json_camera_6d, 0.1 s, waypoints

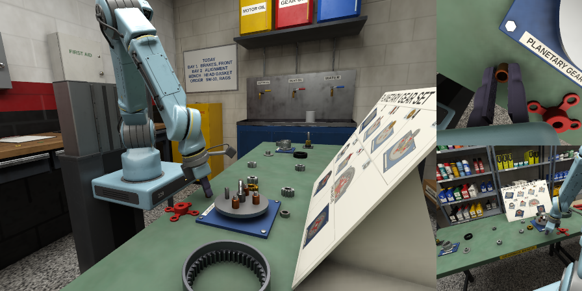R -27 123 590, 30 91 29, 35 18 -92, 14. Camera 256, -3 -98 -20
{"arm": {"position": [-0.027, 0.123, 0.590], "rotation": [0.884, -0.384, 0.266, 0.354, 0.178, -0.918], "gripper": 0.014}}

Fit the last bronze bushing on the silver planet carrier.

{"arm": {"position": [-0.027, 0.114, 0.588], "rotation": [0.884, -0.384, 0.267, 0.354, 0.177, -0.918], "gripper": 0.000}}
